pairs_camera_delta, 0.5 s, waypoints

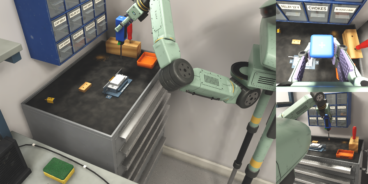R -77 -300 1157, -63 40 66, 38 -58 72, 41. Base. Camera 734, 0 -79 -61

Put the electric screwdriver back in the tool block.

position x=-21 y=-127 z=+136 rotation rx=+1.8 ry=-4.8 rz=+0.0 grip=-9 | base forward=+0 left=+0 turn_left=+0.0
